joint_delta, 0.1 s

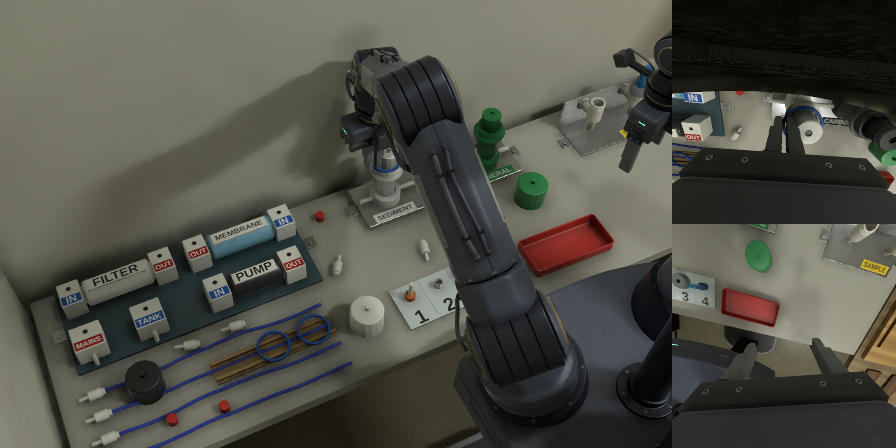R joints -50 2 -41 127 -22 56 2, 311 -213 224, -1 0 -100, 34 -94 0, 80. L joints -10 47 -7 82 -18 55 17, 548 171 130, 0 0 -100, 1 -100 0, 5. Torso joints 569. Base. Camera -337 638 1281, 55 -24 -80, -41 -91 0

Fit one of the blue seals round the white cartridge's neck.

L499505500500500496502510 B500500500
